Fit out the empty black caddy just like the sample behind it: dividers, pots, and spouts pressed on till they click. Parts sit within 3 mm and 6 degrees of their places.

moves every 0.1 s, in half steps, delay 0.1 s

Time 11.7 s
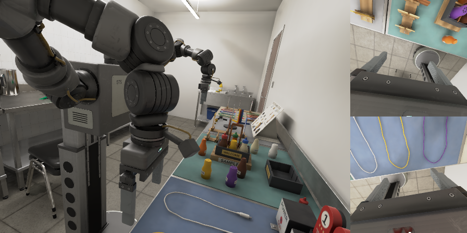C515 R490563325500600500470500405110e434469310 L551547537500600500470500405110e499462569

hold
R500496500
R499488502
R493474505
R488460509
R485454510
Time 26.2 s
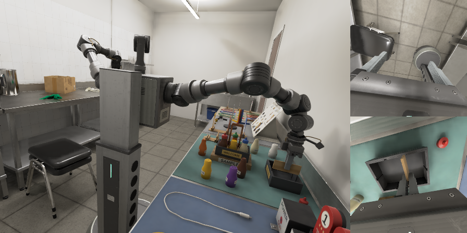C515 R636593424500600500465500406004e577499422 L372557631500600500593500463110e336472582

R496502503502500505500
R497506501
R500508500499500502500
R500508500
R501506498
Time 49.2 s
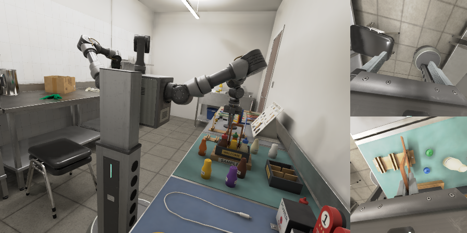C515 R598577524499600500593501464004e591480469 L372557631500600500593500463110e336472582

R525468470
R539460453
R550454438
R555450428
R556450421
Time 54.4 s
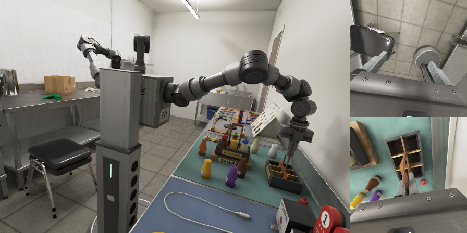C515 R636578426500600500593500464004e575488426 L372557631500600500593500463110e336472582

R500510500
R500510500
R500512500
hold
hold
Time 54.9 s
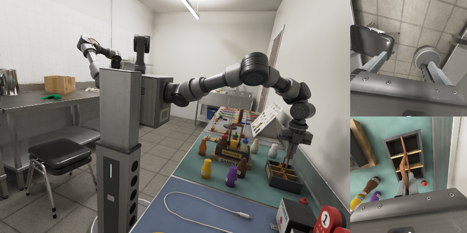C515 R636581426500600500594500465004e575490425 L372557631500600500593500463110e336472582

hold
R500500500500500500515
hold
hold
hold
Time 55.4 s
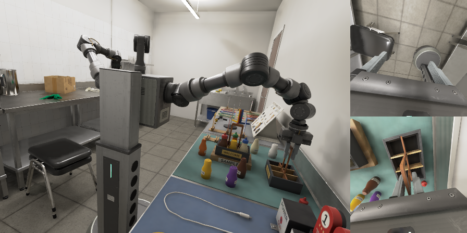C515 R636581426500600500593500464019e576490425 L372557631500600500593500463110e336472582

hold
hold
hold
R500488500
R500472500
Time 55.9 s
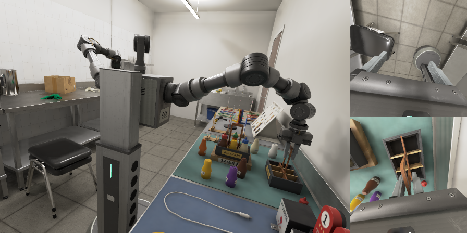C515 R636581426500600500593500465019e576490425 L372557631500600500593500463110e336472582

R500450500
R497434501
R497438501
R501450503500502500533
R506468510500506500500
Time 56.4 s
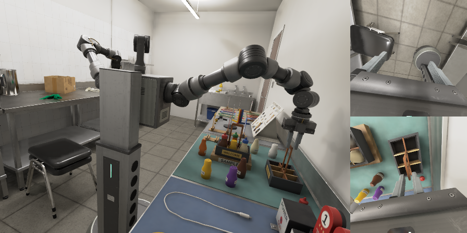C515 R636567427500600500593500464019e573483428 L372557631500600500593500463110e336472582

R511478522500512500500
R517480541499520502500
R520476556496528503500
R524478565496534503500
R524484565497538501500e527490551
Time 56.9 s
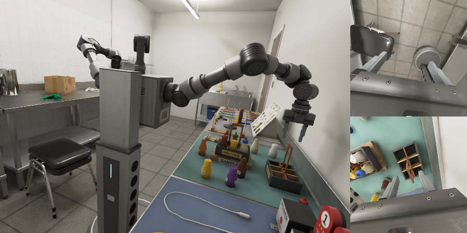C515 R639561436499600498586500449052e576480435 L372557631500600500593500463110e336472582

R523490563499540502500e524488552
R519496561499538502500e526496548
R518502560499538502500e527502547
R519508558498538504500e527508547
R518514555498538504500e529514543
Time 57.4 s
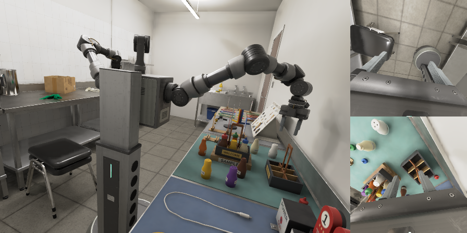C515 R645559452496600497563500422052e583479448 L372557631500600500593500463110e336472582

R519518553499538502500e528516540
R519520553499538502500e525516543
R517520552499538502500e527520542
R518522551499540502500e528526540
R518524551501538503500
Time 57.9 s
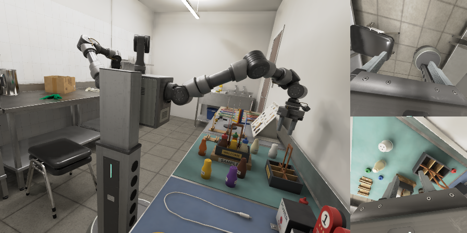C515 R650564466493600497532499405052e591483459 L372557631500600500593500463110e336472582

R520526552500538504500
R521526553500538504500
R521530553501538503500
R521534553501538503500
R521540553501538503500
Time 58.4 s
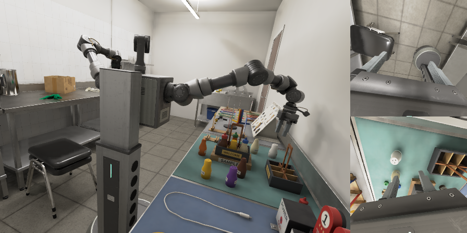C515 R655572480489599500498500400052e598492472 L372557632500600500593500463110e336472582

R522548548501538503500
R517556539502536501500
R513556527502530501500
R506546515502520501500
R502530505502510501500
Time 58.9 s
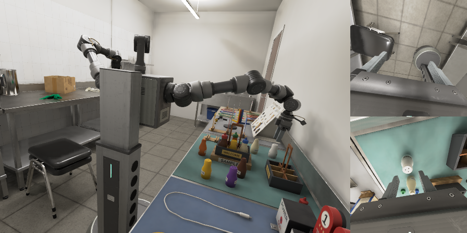C515 R659585490487599504467499406052e603504481 L372557631500600500593500463110e336472582

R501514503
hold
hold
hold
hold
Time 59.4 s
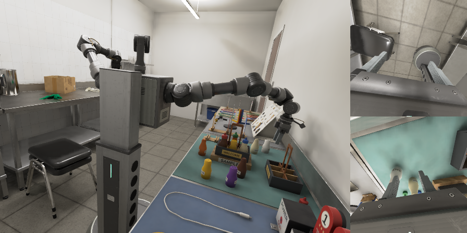C515 R659588491487599505465500406052e603507481 L372557631500600500593500463110e336472582

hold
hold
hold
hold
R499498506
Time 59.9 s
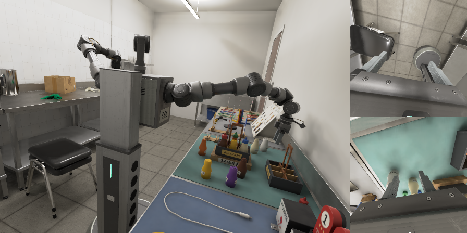C515 R659588491487599505465500406052e603507481 L372557631500600500593500463110e336472582

R497494519
R495490538
R492490557
R488494569
R486498572
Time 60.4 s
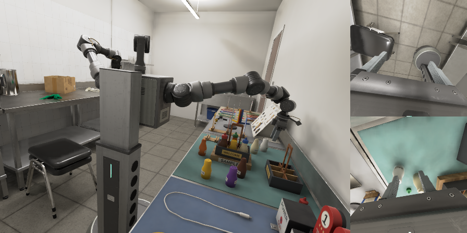C515 R658586500487599505465500406052e603505485 L372557631500600500593500463110e336472582

R488502560
R491506543
R497508523
R500510509
hold
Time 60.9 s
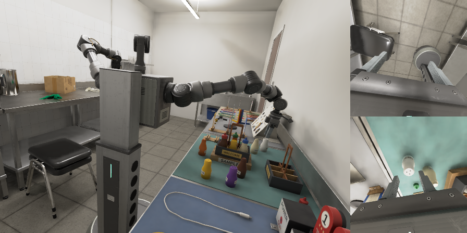C515 R656587512487599505465500406052e603505491 L372557631500600500593500463110e336472582

hold
hold
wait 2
R499506497
R500516496
R500530496
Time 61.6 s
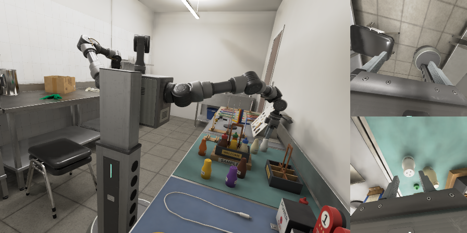C515 R656589511487599505465500406052e603505490 L372557631500600500593500463110e336472582

R499538497
R498534499
R500522500
R502510501501500498500
hold
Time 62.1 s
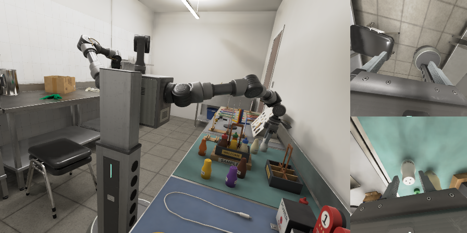C515 R656596511487599505465500406052e604510489 L372557631500600500593500463110e336472582

hold
R498500499500502500474
hold
R500500500500500500500
hold
